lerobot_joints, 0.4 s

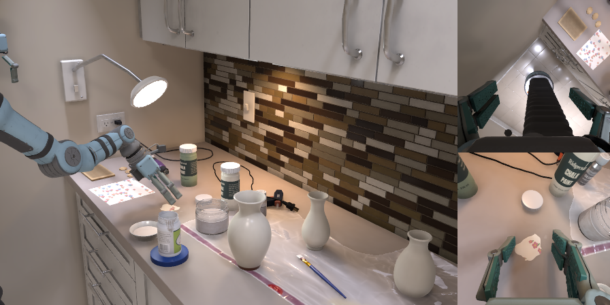R joints 35 20 57 -13 -76 -141, 505 -490 45, 21 -53 -82, -76 -61 20, 67. L joints 99 -14 16 2 -115 15, 538 85 367, 0 0 -100, 0 -100 0, 120. Torso joints 494. Camera -746 -947 617, 93 20 -31, 21 -98 0
{"right_j1.pos": 35.4, "right_j2.pos": 20.3, "right_j3.pos": 57.2, "right_j4.pos": -13.3, "right_j5.pos": -75.8, "right_j6.pos": -140.6, "right_grip.pos": 56, "left_j1.pos": 98.8, "left_j2.pos": -13.9, "left_j3.pos": 16.2, "left_j4.pos": 2.3, "left_j5.pos": -114.9, "left_j6.pos": 14.7, "left_grip.pos": 100, "t1.pos": 493.6}

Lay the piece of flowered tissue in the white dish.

{"right_j1.pos": 34.8, "right_j2.pos": 19.9, "right_j3.pos": 56.4, "right_j4.pos": -13.6, "right_j5.pos": -74.5, "right_j6.pos": -139.7, "right_grip.pos": 21, "left_j1.pos": 98.8, "left_j2.pos": -13.9, "left_j3.pos": 16.1, "left_j4.pos": 2.3, "left_j5.pos": -114.8, "left_j6.pos": 14.7, "left_grip.pos": 100, "t1.pos": 493.6}
